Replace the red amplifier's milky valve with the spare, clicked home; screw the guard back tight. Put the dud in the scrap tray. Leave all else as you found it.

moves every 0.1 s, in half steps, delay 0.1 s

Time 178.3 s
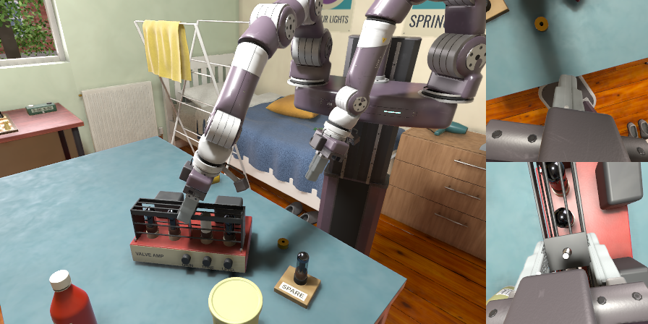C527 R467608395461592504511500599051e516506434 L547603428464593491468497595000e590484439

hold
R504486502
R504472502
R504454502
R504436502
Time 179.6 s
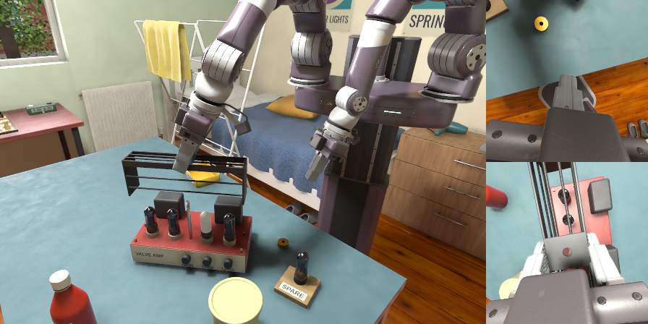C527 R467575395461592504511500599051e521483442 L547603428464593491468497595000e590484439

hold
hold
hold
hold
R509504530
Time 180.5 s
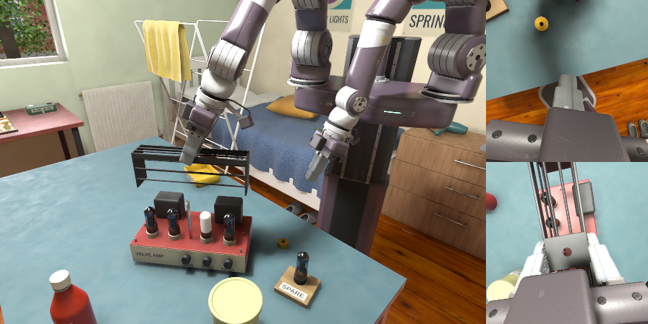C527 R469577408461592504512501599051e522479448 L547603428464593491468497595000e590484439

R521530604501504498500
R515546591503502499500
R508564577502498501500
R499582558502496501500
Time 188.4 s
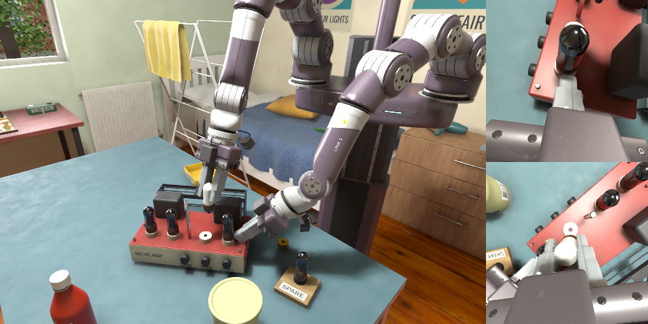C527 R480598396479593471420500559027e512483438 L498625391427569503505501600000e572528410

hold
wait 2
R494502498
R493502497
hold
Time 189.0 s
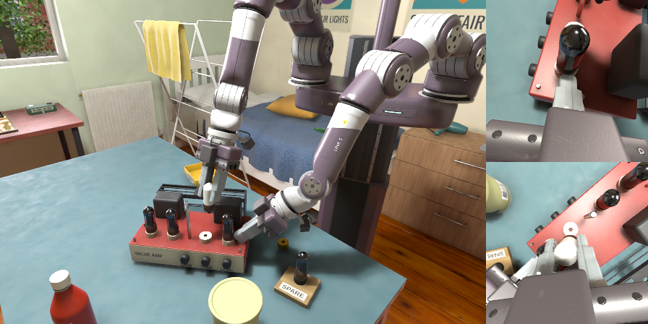C527 R480598395479593471420500559027e512483438 L498625391427569503505501600000e572528410

hold
hold
R504478515 L512486507501500494500
R509460534502502501500 L527454507498498488500
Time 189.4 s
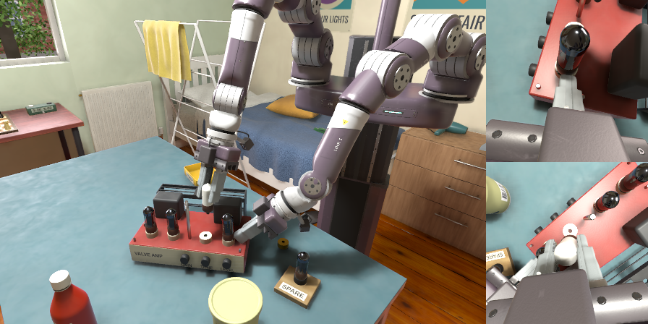C527 R480598395479593471420500559027e511483438 L498625391428569503505501600000e572528410

R504472567503510499500 L558450503495494487500
R499500595504518495500 L600476506493490480500
R492518610506522496500 L623496507492488477500
R484524608506524496500 L626502506493486475500e542456514
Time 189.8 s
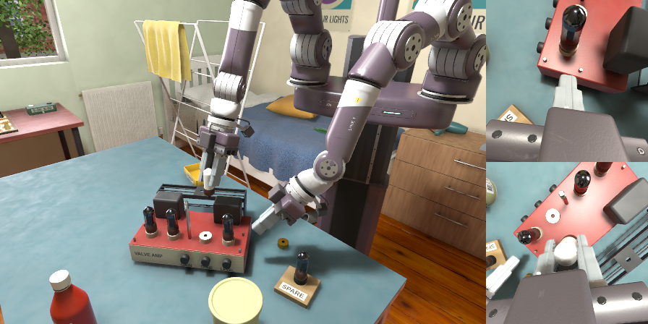C527 R479595410478594475425501566027e513478447 L512618392436577497500504600000e576514411

R482528608506524496500 L625506503493486475500
R481528605507526494500 L623504502494484473540
R479526604507528494500 L626504501494482473540
R482526608507530494500 L625504503494482473535
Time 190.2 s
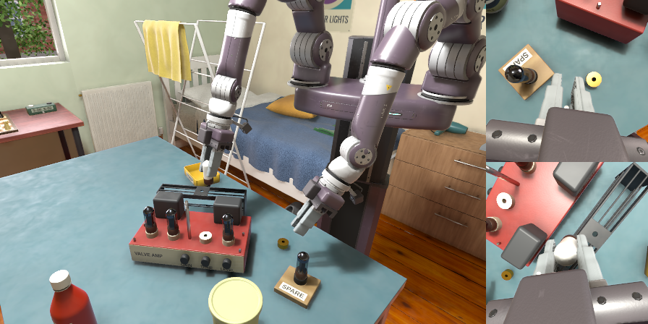C527 R475601432478596482438501578027e510481458 L537618393451586487490510599031e585505414

R481524610504532495500 L619504505495480476500
R481524610504534495500 L609502505494480478500
R484526608505534493500 L588502503497484481500
R482526608505534493500 L563500501499490487500
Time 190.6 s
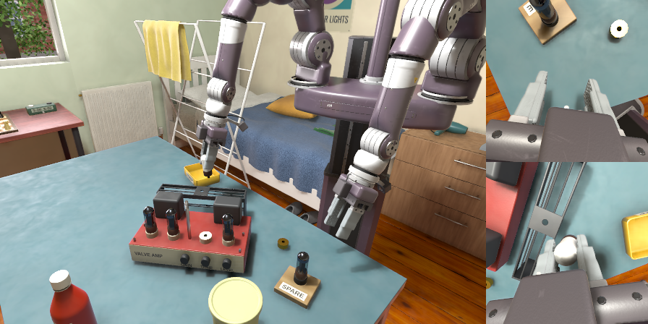C527 R472607454479597489457501590027e506484469 L559619393467592478479516597051e595500419

R480526607505536493500 L535500500499494491500
R479524606505536493500 L515500500
R480524607503536493500
R482524608502536494500
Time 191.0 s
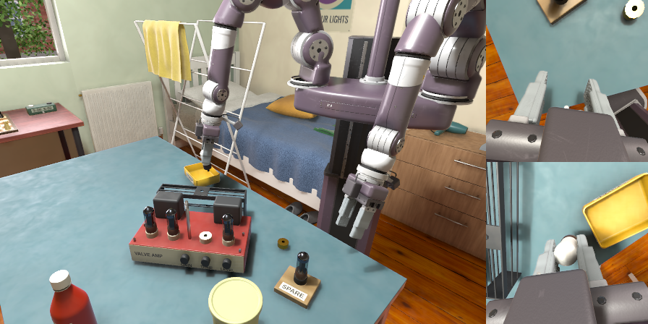C527 R468612475483598496481500598027e499488480 L565619393472593477477517596051e597499420

R485522602502534494500
R485518591502530494500
R490514570502524496500
R492510549501516498500
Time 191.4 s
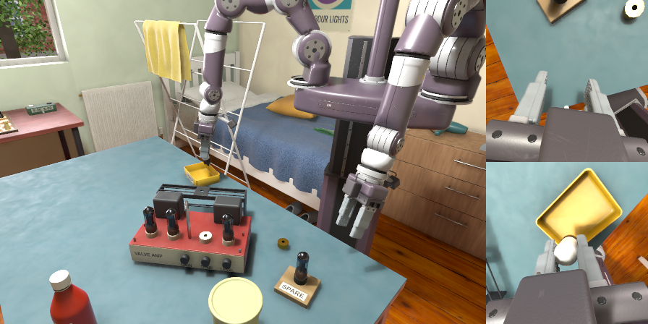C527 R465618494487599500503501600027e490492492 L565619394472593477477517596051e597499420

R495502526501508498500
hold
hold
hold
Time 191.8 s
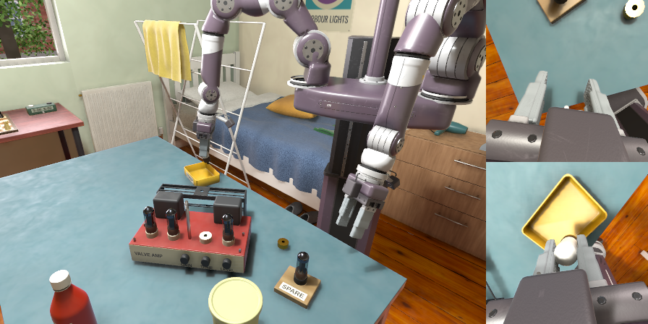C527 R464618499489599501509500600027e488493497 L565619393472593477477517596051e597499419

hold
hold
R506498502 L502500501
L503500499
L503500499
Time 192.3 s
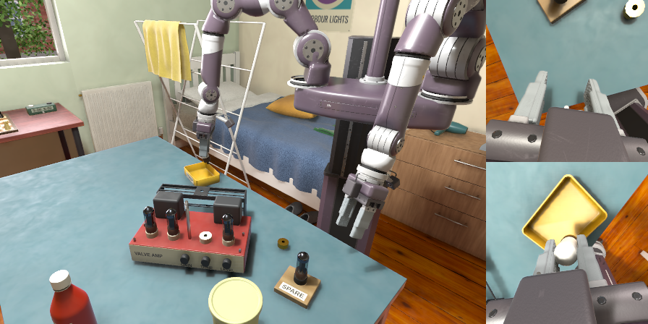C527 R464618499488599501509500600027e488493497 L565619393472593477477517596051e597499419

R504498500
hold
R503498499500500500509
hold
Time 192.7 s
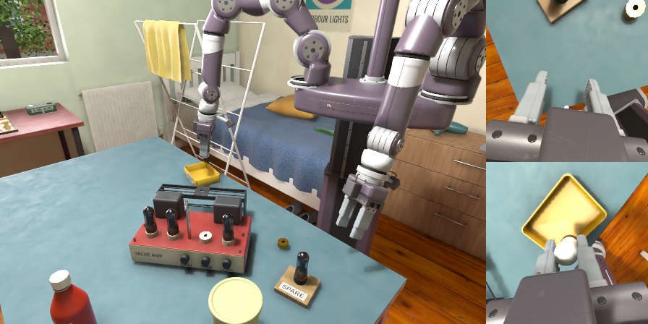C527 R464618499488599501509500600027e488493497 L565619393472593477477517596051e597499419

hold
R504498500499500502509
hold
R503498499500504500500
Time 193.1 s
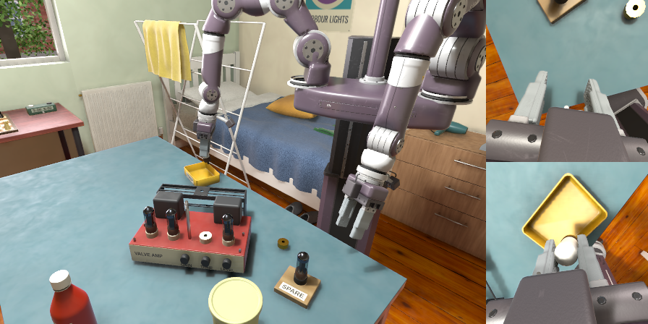C527 R464618499488599501509500600028e488493497 L565619393472593477477517596051e597499419

R503498499499514497500
R502498496495524496500e494502499
R503500493493532495500
R504498491492534492500
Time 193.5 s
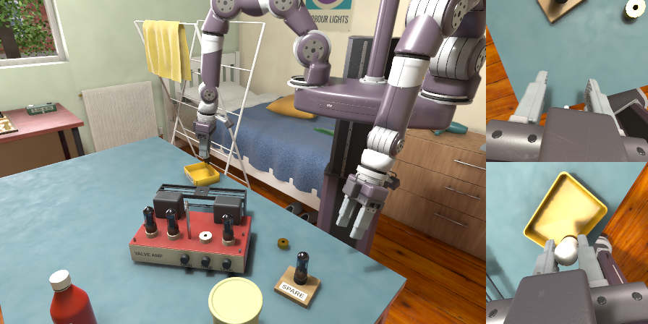C527 R464618499490599501521501598028e487493497 L565619393472593477477517596051e597499419

R506500492492534492500
R503500493492536492500
R503500493494538493500
R503500493497538492500
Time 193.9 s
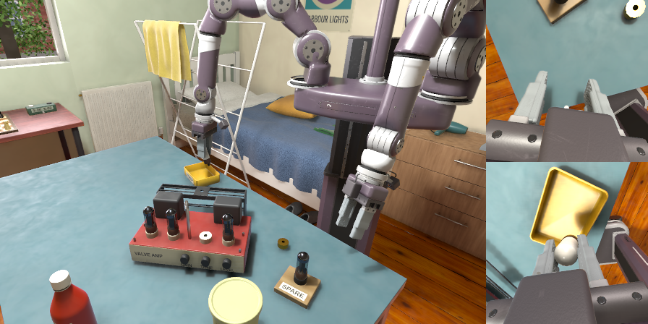C527 R465619497496600498545503589028e486493496 L565619393472593477477517596051e597499419

R502504494497536492500
R502508494497534492500
R502514494497532492500
R502520494498528495500
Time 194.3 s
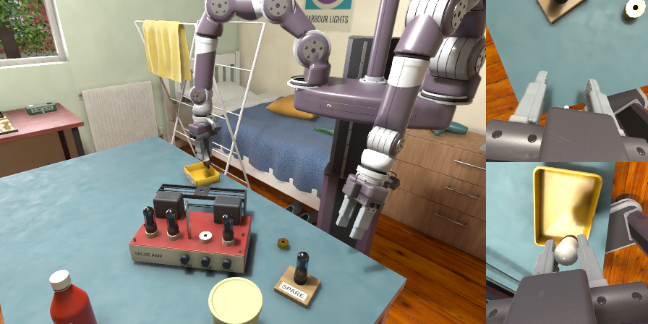C527 R465620495501600497567501574028e483495496 L565619393472593477477517596051e597499419

R503526497499520497500
R505532498501510498500
R503534499500504500500
R502534501
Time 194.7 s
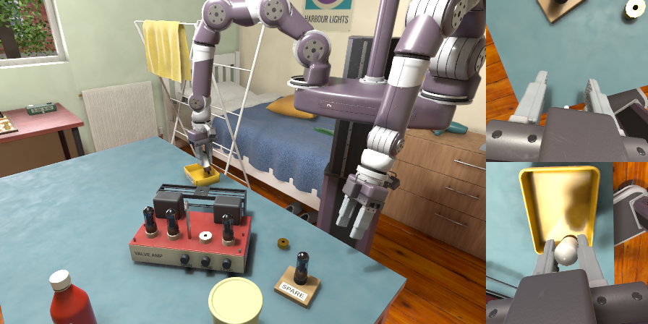C527 R465627495504600496576499566028e481500496 L565619393472593477477517596051e597499419

R501532503
R498528504
R496520509
R492514514
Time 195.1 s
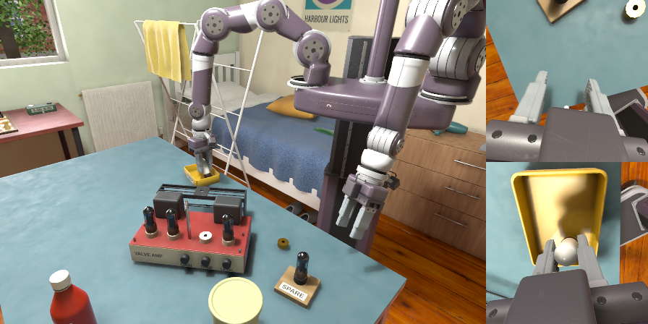C527 R464634495503600496576500565028e479507496 L565619393472593477477517596051e597499419

R491512516
R492512514
R493514512
R493516510
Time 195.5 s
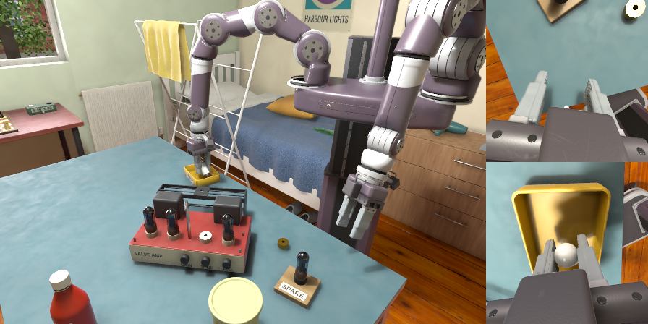C527 R462637498503600496576500565028e478511498 L565619393472593477477517596051e597499419

R494516508
R494516508
R497518507
R498514506
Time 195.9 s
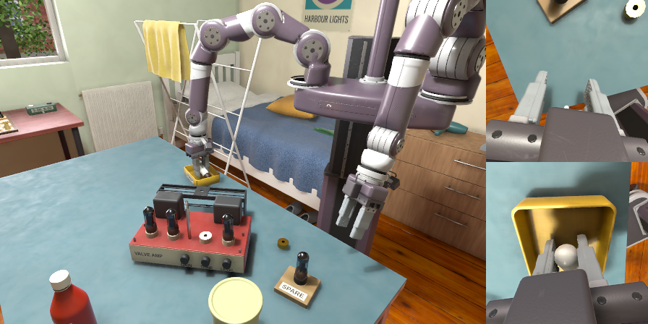C527 R460641500503600496576500565028e477515500 L565619393472593477477517596051e597499419

hold
hold
hold
R504498502500500500510
R504498502500500500507e512506498 Le498500499
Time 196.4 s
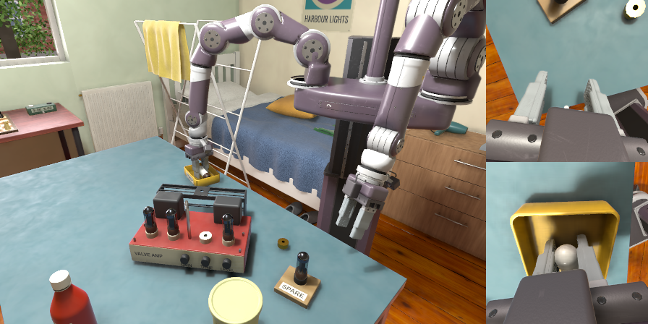C527 R460642500503600496576500565028e477517500 L565619393472593477477517596051e597499419

hold
hold
hold
hold
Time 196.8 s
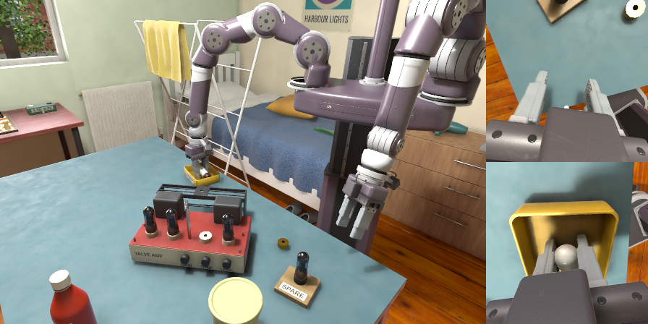C527 R460642500503600496576500565035e479518500 L565619393472593477477517596051e597499419

hold
hold
R503496499
R503470499
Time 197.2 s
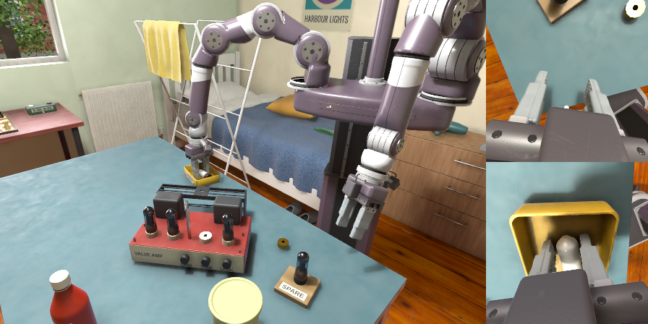C527 R460642500503600496576500565035e479518500 L565619393472593477477517596051e597499419

R503442499
R512422488501490503500
R528420471501480507500
R542430448502464512500
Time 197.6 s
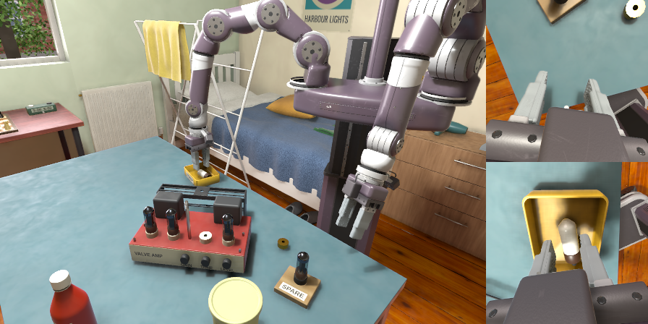C527 R461631498502600497573501569035e480508499 L565619393472593477477517596051e597499419

R554444430501452513500
R561454417501444513500
R566462413501440513500
R566470411501438513500
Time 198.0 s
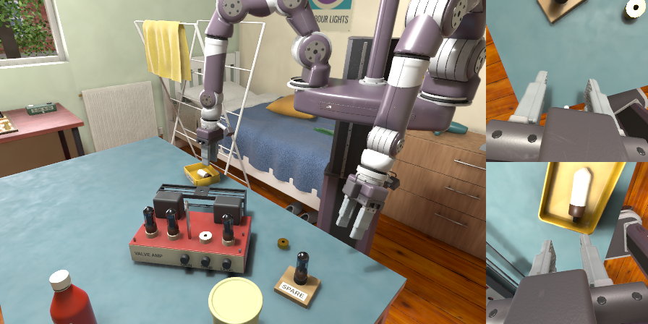C527 R472620484493600497545506589035e491495488 L565620393472593477477517596051e597499419

R561476413501440513500
R540484441499458508500
R517492475e524498491
Re499498497
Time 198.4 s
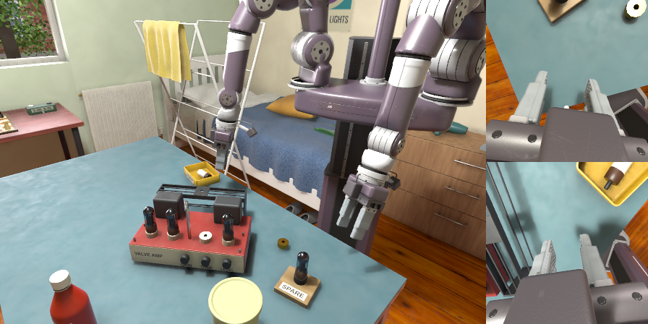C527 R482616470487599495512507599035e509492479 L566619393472593477477517596051e597499419

hold
R500500500e497502501
R503498499499500502500e498500499
Re496500498
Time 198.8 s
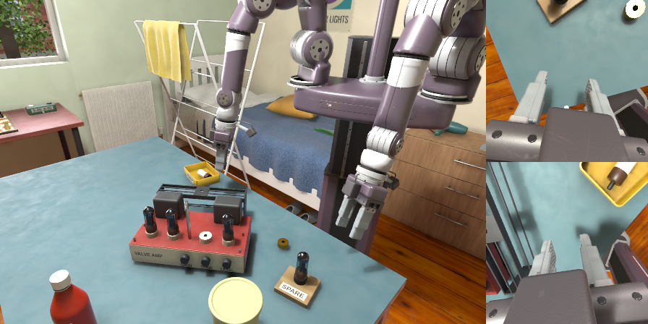C527 R481616469487599494511507599035e508492479 L565619393472593477477517596051e597499419

hold
R502498501
Re500500500
Re500500500
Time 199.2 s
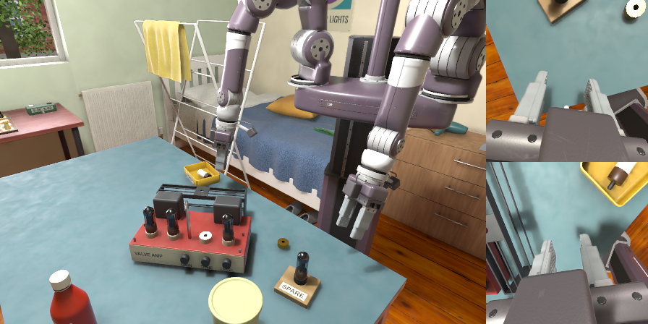C527 R482616469487599494511507599035e508491478 L565619393472593477477517596051e596499419

R502496501e500500500
R508496492499494502516e510500496
R529490458499470506500e528494479
R551484422500448511500e556494465
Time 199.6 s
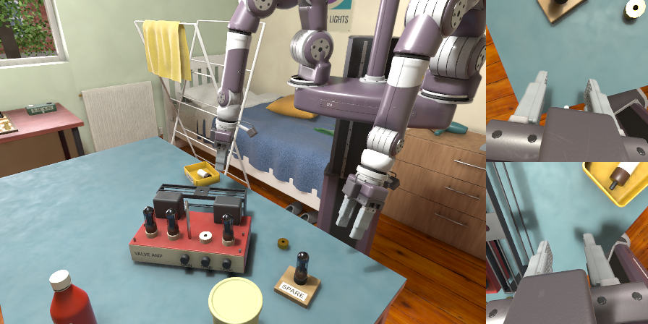C527 R482615468486599493508508599051e509491478 L565620393472593477477517596051e597499419

R567482400499434513500
R568484401499434513500
R557486413498444510500
R547490425498452506500e526494470
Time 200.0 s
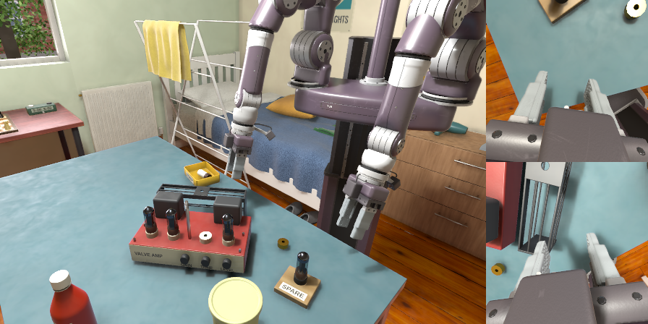C527 R494612449482598487465506593051e522491472 L566619393472593477477517596051e597499419

R545492426496454505500e519494467
R551492415495450507500e524498465
R561492402494446508500e533504464
R567492398495446507500
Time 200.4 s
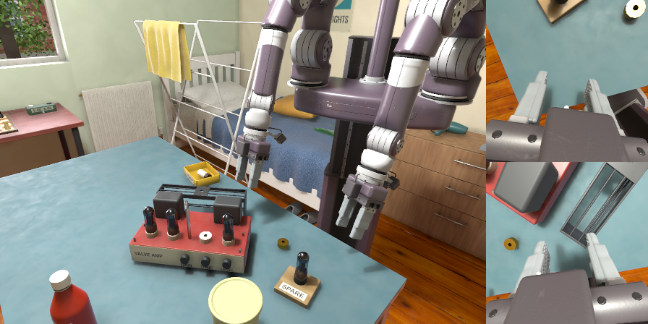C527 R504611433484597480435505576051e529490466 L565620393472593477477517596051e597499419

R568492401495450507500
R565492399496454505500
R564494401496458505500
R561496402494460504500
